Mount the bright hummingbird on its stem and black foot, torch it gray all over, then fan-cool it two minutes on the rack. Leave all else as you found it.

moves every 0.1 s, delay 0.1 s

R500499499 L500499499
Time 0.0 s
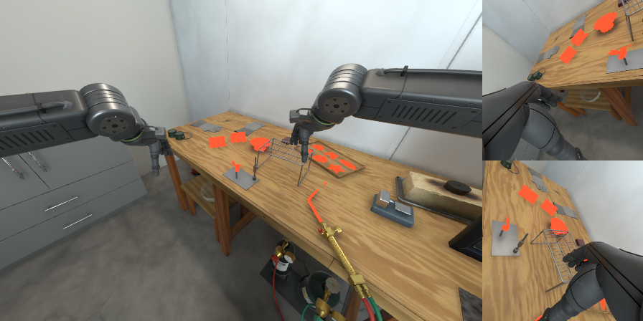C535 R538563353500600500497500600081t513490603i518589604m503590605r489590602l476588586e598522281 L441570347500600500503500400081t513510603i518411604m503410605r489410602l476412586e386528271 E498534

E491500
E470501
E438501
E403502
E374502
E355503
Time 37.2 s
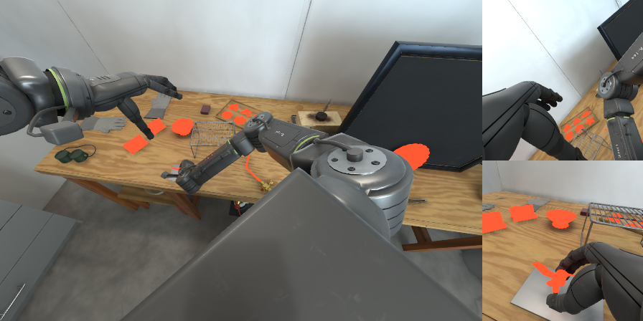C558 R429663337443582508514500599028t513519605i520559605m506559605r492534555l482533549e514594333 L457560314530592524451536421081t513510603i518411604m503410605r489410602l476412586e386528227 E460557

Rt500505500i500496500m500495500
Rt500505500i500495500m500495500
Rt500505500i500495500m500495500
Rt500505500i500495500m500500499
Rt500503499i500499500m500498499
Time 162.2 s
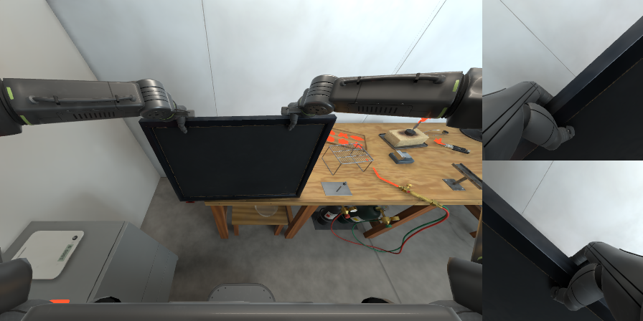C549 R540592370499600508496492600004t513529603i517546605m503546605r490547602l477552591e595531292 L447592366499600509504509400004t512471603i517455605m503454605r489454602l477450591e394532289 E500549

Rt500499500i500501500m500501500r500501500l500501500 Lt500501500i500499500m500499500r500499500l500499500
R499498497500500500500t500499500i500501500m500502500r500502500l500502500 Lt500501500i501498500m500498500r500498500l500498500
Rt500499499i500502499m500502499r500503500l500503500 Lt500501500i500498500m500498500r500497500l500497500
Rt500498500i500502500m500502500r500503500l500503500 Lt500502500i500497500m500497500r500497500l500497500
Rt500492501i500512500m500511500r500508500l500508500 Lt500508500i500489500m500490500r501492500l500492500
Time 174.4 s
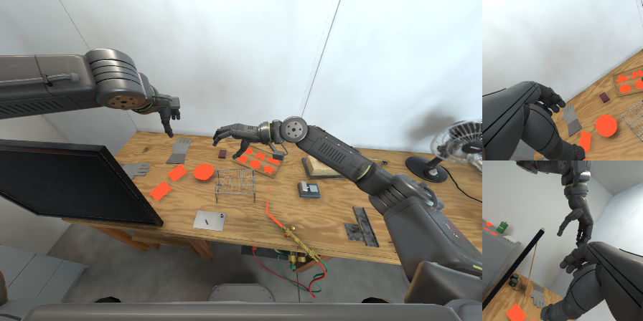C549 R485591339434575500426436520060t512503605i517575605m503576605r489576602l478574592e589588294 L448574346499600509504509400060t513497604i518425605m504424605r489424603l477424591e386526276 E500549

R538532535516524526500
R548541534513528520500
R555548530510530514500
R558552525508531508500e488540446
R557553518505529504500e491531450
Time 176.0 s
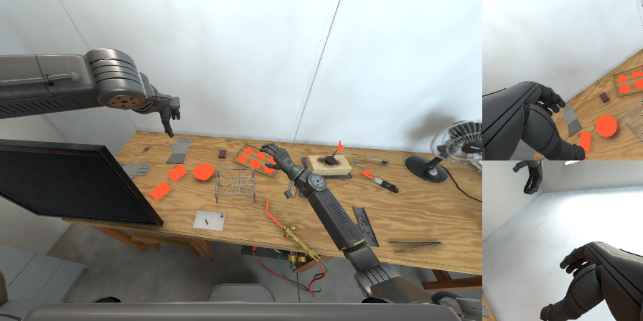C549 R520622359437547562466412533060t512503605i517575605m503576605r489576602l478574592e580624256 L448574347499600509504509400060t513497604i518425605m504424605r489424603l477424591e386526277 E500549

Rt500498500i501502500r500499500
Rt500494500i501507500m501504500r500486497l500498501
Rt501490499i502511499m501509500r501469485l503474498
Rt501489499i502511499m502512500r502462465l505458481
Rm501510500r502475459l504466463
Rt500496499m501505500r501490474l501486463
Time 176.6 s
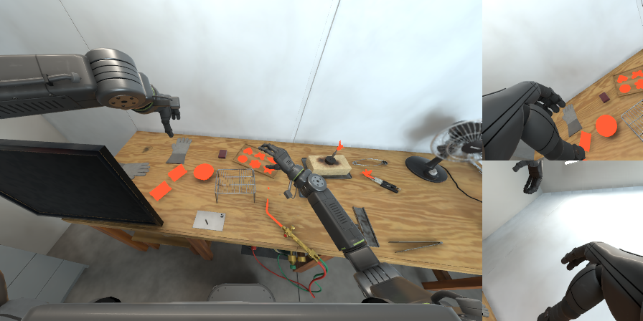C549 R520622359437547562466412533081t513492604i520588605m505586605r491538576l482538581e580624256 L448574347499600509504509400060t513497604i518425605m504424605r489424603l477424591e386526277 E500549

hold
R500500499r500500498l500501494
Rr500500498l501500498
L502500498500501500500
Rr500500498 L506502498499504501500
Rl500500499 L513506497497509501500e503506509
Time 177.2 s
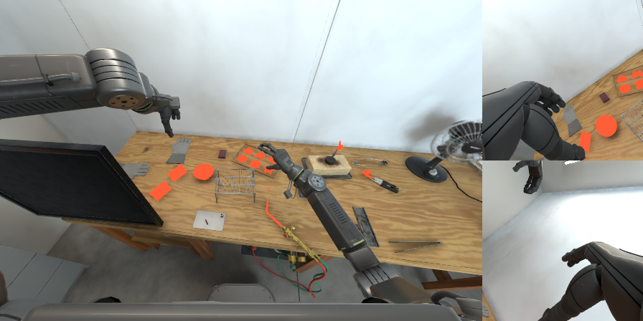C549 R520622359437547562466412533081t513489603i520589604m505589605r491533558l483532552e580624256 L448574347499600509504509400060t513497604i518425605m504424605r489424603l477424591e386526277 E500549

L521510496495515501500e505511514
Rr500500499 L530515495493521501500e507517519
Rl500501499 L538519493492526501500e509523524
L546521491491532499500e511528527
L552522488491537497500e512535529
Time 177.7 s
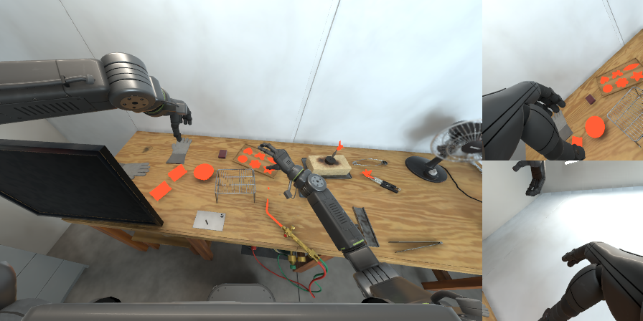C549 R520622359437547562466412533081t513489603i520589604m505589605r491533556l482532550e580624256 L456578346499600503484502401060t513497604i518425605m504424605r489424603l477424591e388530282 E500549

L557522486493542493500e513543529
L560521484495545489500e514551528
L562519483497546484500e515562526
L560515483500546479500e516568521
L557510485504543474500e516575515
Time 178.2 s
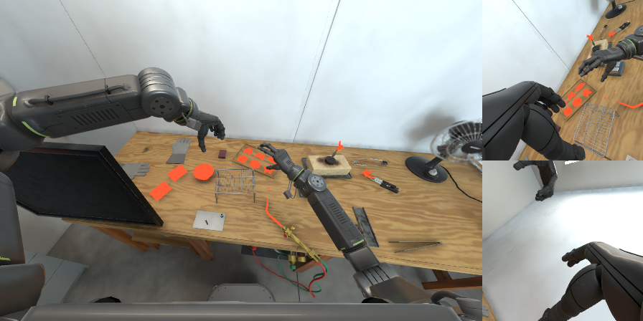C549 R520623359437547562466412533081t513489603i520589604m505589605r491533556l482533550e580624256 L478586341505600492436497424060t513497604i518425605m504424605r489424603l477424591e393546292 E500549

L550506490508539468500e517581507
L540503496512532464500e518586498
L528502505515524460500e518588488
L514503513518514459500e517587477
L498507522519504459500e516584468
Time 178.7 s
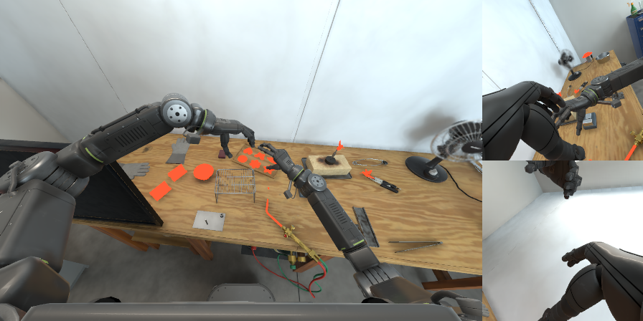C549 R520623359437547562466412533081t513489603i520589604m505589605r491533556l482533550e580624255 L498589338543590493413539469060t513497604i518425605m504424605r489424603l477424591e401582294 E500549

L483514528520495462500e516580459
L468523533519486466500e516574452
L456533534518479472500
L445542532515473478500
L439550527513471484500
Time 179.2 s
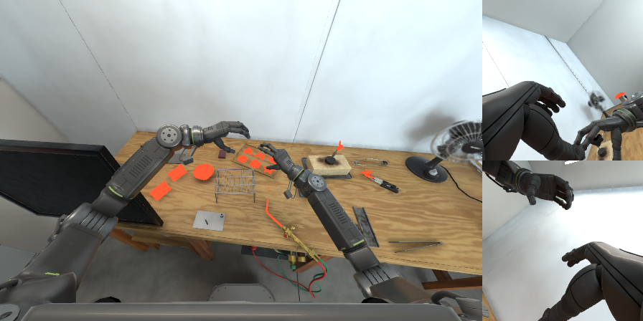C549 R520622359437547562466412533081t513489603i520589604m505589605r491533556l482533550e580624255 L493593349576563515440577478060t513497604i518425605m504424605r489424603l477424591e405605281 E500549

L435554521510470489500
L436555514507471494500e510532448
L440552508505473498500e507524454
L448546503503477500500e505517461
L458538499502481501500e504512470
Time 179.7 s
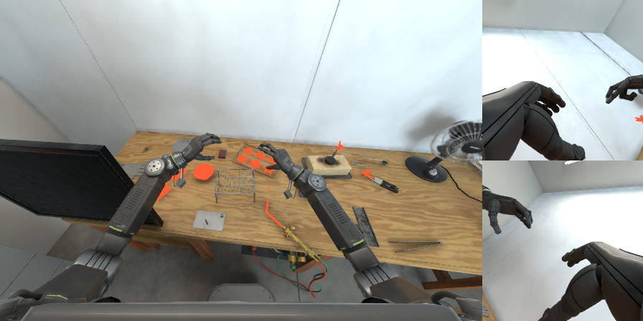C549 R520622359437547562466412533081t513489603i520589604m505589605r491533556l482533550e580624256 L468613358571547553464588471060t513497604i518425605m504424605r489424603l477424591e410622258 E500549

L470527498501487501500e503507479
L483516498500492501500e502504488
hold
L497502499
hold
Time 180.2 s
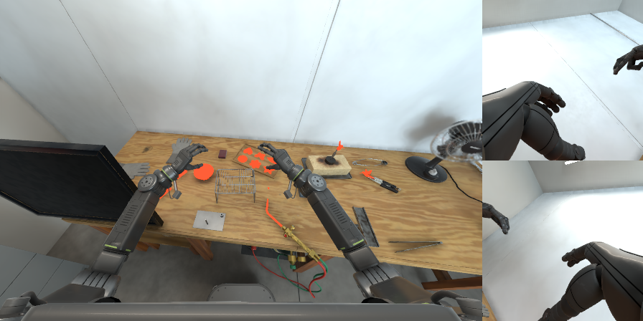C549 R520622359437547562466412533081t513489603i520589604m505589605r491533556l482533550e580624256 L458622359562547563467588467060t513497604i518425605m504424605r489424603l477424591e411624252 E500549

hold
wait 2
Li500499500
Lt500504500i500495500m500497500r500507499l501503501
Lt500509500i501493501m501492501r500526489l502518501
Lt500511499i502489499m501489500r501539470l505539488
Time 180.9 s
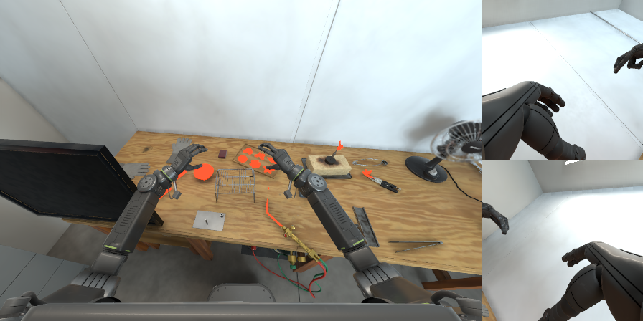C549 R520622359437547562466412533081t513489603i520589604m505589605r491533556l482533550e580624256 L458622359562547563467588466065t513500604i518421605m504422605r489429602l477426592e411624252 E500549

Lt500509499m501490500r502532461l505538468
Li501495499r502515467l503521460
Lr501503483l500504475
Ll500499489
Lr500500497
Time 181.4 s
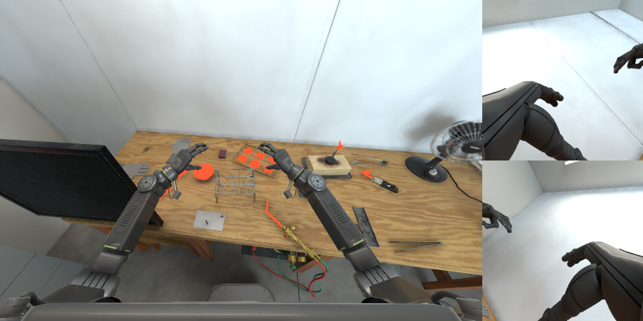C549 R520622359437547562466412533081t513489603i520589604m505589605r491533556l482533550e580624256 L458622359562547563467588466081t513510603i520411604m505411606r492466558l482468553e411624252 E500549

R500501499 L500501499
R500505499e501504502 L500505499l500500499e501506501
R500511499e501511502 L500511499e501512501
R500517499e502518502 L500518499e500519501
R500524499e500524501 L500524499e500525501
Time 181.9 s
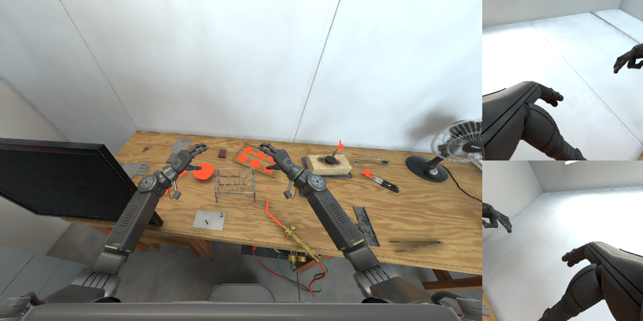C549 R520623359437547562466412533081t513489603i520589604m505589605r491533556l482533550e580624256 L458623359562547563467588466081t513510603i520411604m505411606r492467555l482467551e411623252 E500549

R500530499e498529500 L500530499e502529501
R500535499e495532499 L500535498e504531500
R500533499e496531500 L500534498e503531500
R501531499e498530500 L500531498e502530501
R501529499e499529501 L501529499e501529501
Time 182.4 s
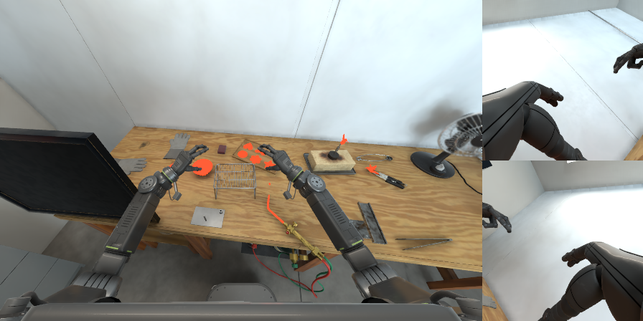C549 R520624359437547562466412533081t513489603i520589604m505589605r491533556l482533550e579625256 L457624359562547563467588466081t513510603i520411604m505411606r492467555l482467551e412624252 E500549

R501529498e499529500 L501529499e501529501
R500528499e499529501 L501528499e500529502
R500528499e499529501 L500528499e500529501
R500527499e500529501 L500527499e500529501
R500528499e500529501 L500528499e500529501
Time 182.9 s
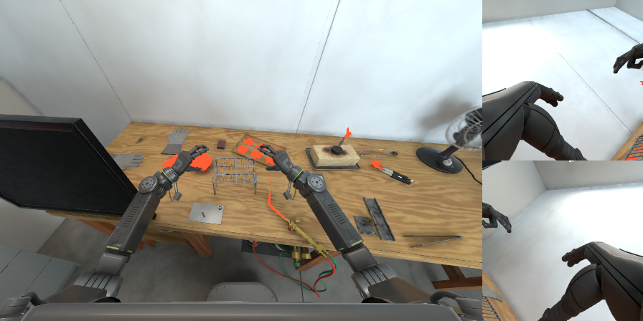C549 R520624359437547562466412533081t513489603i520589604m505589605r491533556l482533550e579624256 L458624359562547563467588466081t513510603i520411604m505411606r492467555l482467551e412623252 E500549

R500528499e501529501 L500527499e500529501
R500528499e500529501 L500528499e500529501
R500528499e500529501 L500529499e500529501
R500528499e500529501 L500529499e500529501
R500528499e500529501 L500528499e500529501
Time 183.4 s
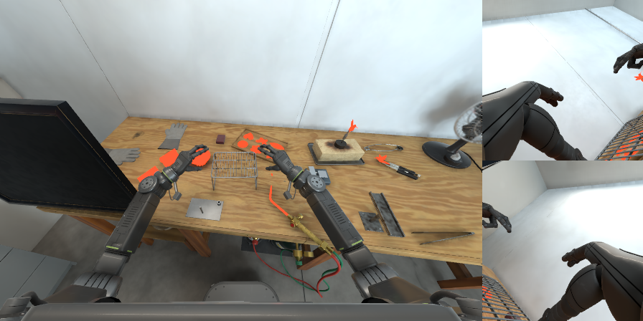C549 R520624359437547562466412533081t513489603i520589604m505589605r491533556l482533550e579624256 L458624359562547563467588466081t513510603i520411604m505411606r492467555l482467551e412623252 E500549

R500529499e500529501 L500528499e500529501
R500528499e500529501 L500528499e500529501
R500528499e500529501 L500528499e500529501
R500528499e500529501 L500528499e500529501
R501527499e501529501 L500527499e499529501
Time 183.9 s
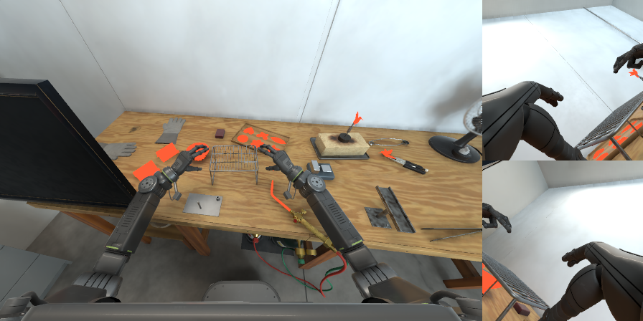C549 R520624359437547562466412533081t513489603i520589604m505589605r491533556l482533550e579624256 L457624359562547563467588466081t513510603i520411604m505411606r492467555l482467551e412623252 E500549

R501524499e503528502 L501524499e497528501
R500518499e504523502 L501518499e497523501
R500511499e503515502 L500511499e498516501
Re501508501
hold
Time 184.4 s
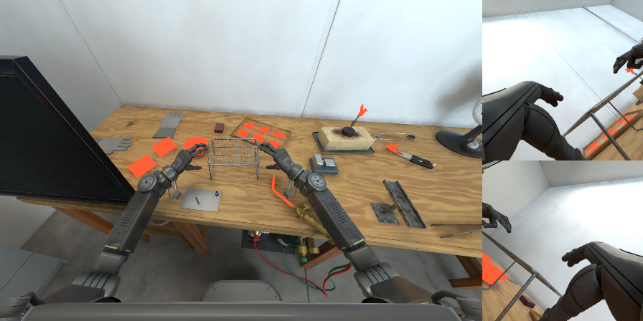C549 R520622359437547562467412533081t513489603i520589604m505589605r491533556l482533550e581624256 L458622359562547563467588466081t513510603i520411604m505411606r492467555l482467551e411624252 E500549

hold
hold
R498501500t500503501i500497501m500497500 L502500501t500493501i500505501m500503500
R496501503t500509501i500491501m500491500 L504500503t500487501i500511501m500508500
R493501506t500512501i500489501m500489500 L507501506t500485501i500513501m501511500
R491501508t500512500i500489500m500489500 L509501508t500488500i500511500m501511500
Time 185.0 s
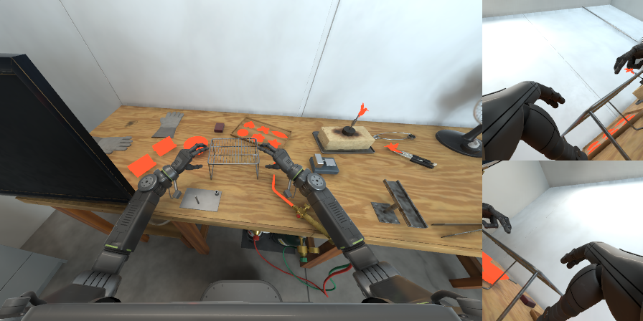C549 R519622360437547562467412533075t513495605i520582606m505583605r491533556l482533550e580624257 L458622359562547563467588466070t513501604i520420606m505416606r492467555l482467551e411624253 E500549

R489500509t500511500i500490500m500488500 L511501510t500488500i500510500m500511500
R489500510t500512500i500489500m500488500 L512500511t500493500i500510500m500512500
R489501511t500507500i500489500m500488500 L512501511t500493500i500509500m500512500
R489501511t500505500i500496500m500495500 L512500511i500505500m500505500
R488501511t500504500i500496500m500496500 L511500511t500497500i500503500m500504500
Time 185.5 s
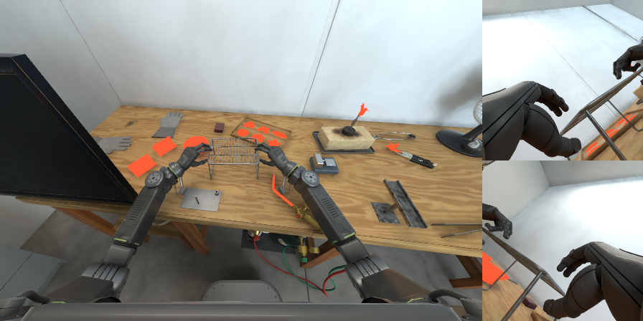C549 R515623364437547562467412533040t513512605i520565606m505564606r491533556l482533550e576624261 L463623364562547563467588466038t513486605i520436606m505435606r492467555l482467551e415624257 E500549

R488500510 L512500510t500492499i500505499m500505499l500500499
R488500510 L512500510501501501500t500499500i500501500m500502500
R489500510t501511498i500493499m500494498r500501498l500500499 L512501510i500499500
R490501509t500502500i500499500m500499500r500500499l500499500 L510500509
R492500507t500499500i500501500m500502500r500500501l500500501 L508501507500500500500
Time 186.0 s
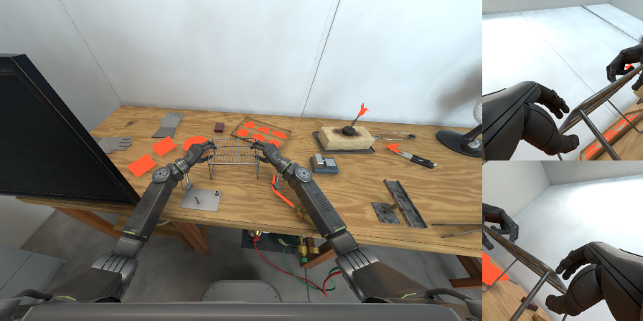C549 R511623368437547562466412533028t513519604i520560605m505560605r491534555l482533549e572624265 L467623368562547563467588467033t513483604i520438606m505438606r492467555l482467550e418624261 E500549

Ri500503500m500503501r500500501 L505500504
hold
R499499500i500501500
hold
hold
hold
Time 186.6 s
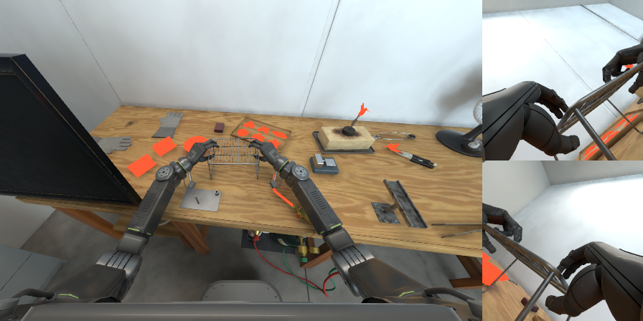C549 R509623370437547562466412533034t513516604i520563605m505563606r492534556l482533550e570624267 L468623369562547563467588467034t513484605i520437606m505438606r492467555l482467550e420624263 E500549

hold
R501499500
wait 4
Rt500505500i500495500m500494500 Lt500495500i500506500m500506500
hold
Ri500495500m500494500 Lt500495500i500506500m500506500
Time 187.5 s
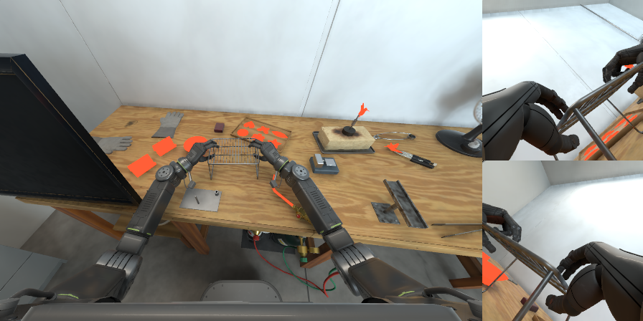C549 R509623370437547562466412533027t513520604i520559605m505558606r492534556l482533550e570624267 L468623369562547563467588467026t513481605i520442606m505442606r492467555l482467550e420624263 E500549

Rt500504500i500495500m500494500 Lt500496500i500506500m500506500
Ri500495500m500494500 Lt500496500i500506500m500506500
Rt500504500i500494500m500494500 Lt500496500i500506500m500506500
Rt500504500i500494500m500494500 Lt500496500i500506500m500506500
Rt500504500i500494500m500494500 Lt500495500i500506500m500506500
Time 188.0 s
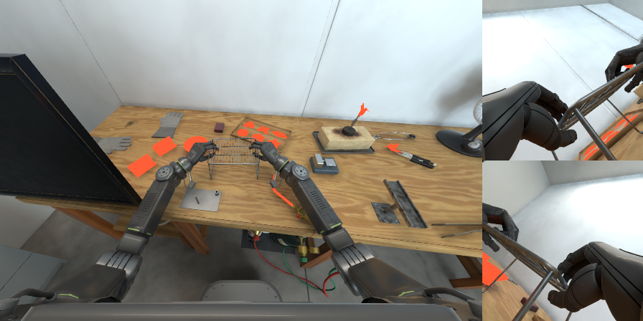C549 R509623370437547562466412533015t513524604i520552606m505551606r492534556l482533550e570624267 L468623369562547563467588467013t513475605i520449606m505450606r492467555l482467550e420624263 E500549

Rt499504500i500494500m500499499 Lt500495500i500502499m500501499
Rt500503499i500497499m500496498 L500500500t500495498i499504498m500504497
Rt501512496i499494497m500492496r500500498l501500498 Lt501486495i498508496m499509495r500499498l500499499
Rt502519492i498490495m499488494 Lt502480492i497513495m499513494r500500497l501500498
Rt502520492i497488495m499487493r500500497l501500498 Lt502481492i497513495m499514493l501500498
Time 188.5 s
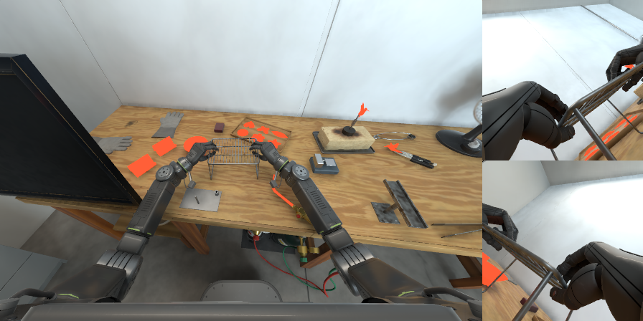C549 R509623370437547562467412533005t513531603i520548605m506549606r492534554l482533549e569624267 L468623370562546563467589467005t513469603i520452605m506451605r492466554l482467549e420624263 E500549

Rt502516494m499486493l500500498 Lt502484493i498513495r500500498l501500498
Rr500500498l500500498 Lm497515493r500500498l501500498
Rr500500498l500500498 Lt501484494r500500498
Rr500500498l500500498 Lm498514493r500500498l500500498
hold
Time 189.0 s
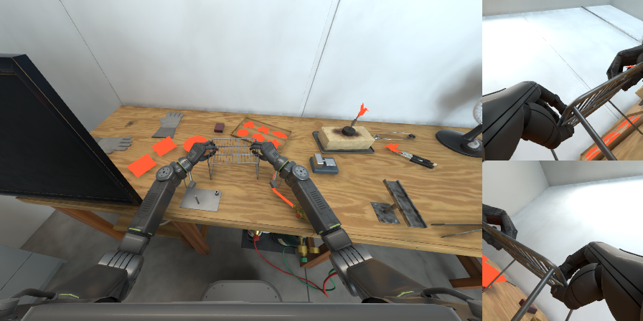C549 R509623370437546563468411532004t514531603i519547605m507549605r492534551l482533546e569625267 L468623370563545563468589468004t513469603i520453605m500452605r492467551l483467546e421624264 E500549

Rm497486493r500500498l500501498 Lr500500498l500500498
hold
L500501499
R500500500r500501498l500501499 L500499499t500484493r500499499l500499499
R500497500 L500496499
R500491500e512494505 L500491499
R500484499e517491507 L500484499t499484494m503514492r499499499l500499499
R501476499e522488509 L500476498
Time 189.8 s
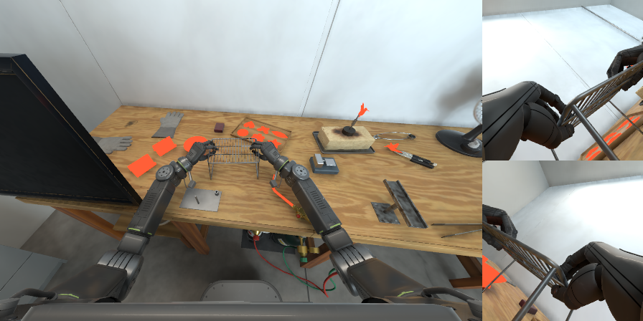C549 R509622370437546562467411532003t513531603i519547605m506548605r492535548l482535543e569624267 L468622370562546563468589468003t514469603i520453605m501453605r492466548l482466543e420624263 E500549

R500468498500500499500r500501499l500500499e526484511 L500468498t498483493m503510494e476486507
R500461498t501519492i499490496m498490495 L500461498t499482492m502506497r500499499
R500456498m499493497 L500456498t498481492m501502499
R500453499 L500454498m499501500
R500452499t500520492m501496499r500501500 L500452499
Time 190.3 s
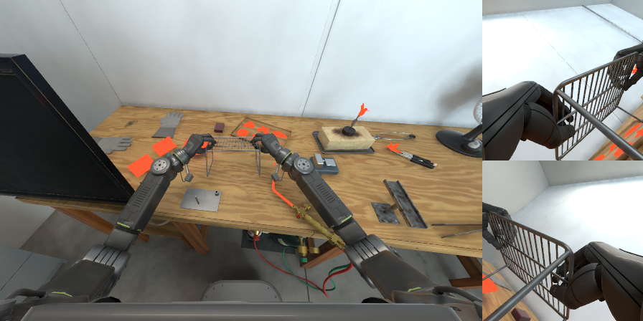C549 R509609370437547562466412533000t515530603i520545605m504541603r492535547l481535542e582616272 L468609369562547563467588467001t513470604i520455605m505458602r491464547l482465542e409618266 E500549

R500450498 L500452499
R500450498 L501451499e468465518
R501454498 L501455498e469464517
R501462498t499520491m500495497 L500462498e474466515
R501473498 L500472498e483476511
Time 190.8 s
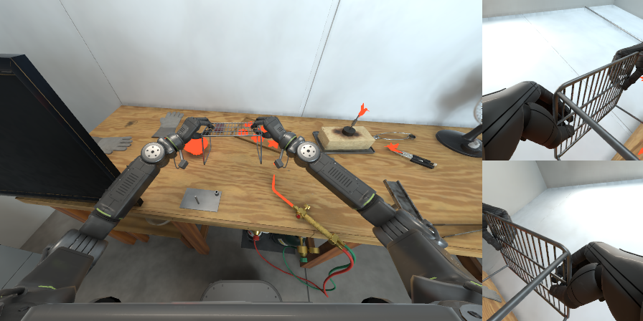C549 R509593370437547562467412533000t515530604i520545605m504541604r492536547l481535542e594601280 L468593370562547563467588467001t513470603i520455605m505458603r492464547l482465542e400608271 E500549

Le491486507
hold
R500496499
Rt498520491
hold
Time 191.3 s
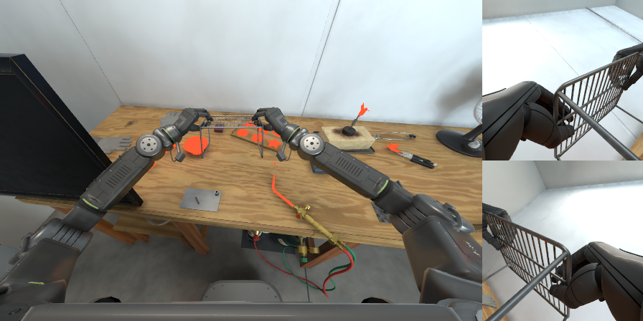C549 R509586370437547562467412533000t515530604i520545605m505542604r492536547l481535542e598592284 L468586369562547563467588467001t513470603i520455605m505457603r492464547l482465542e395602273 E500549

hold
hold
hold
R500498498t497520491m500496498
R499498498 Lt498481492i497511495m500502500
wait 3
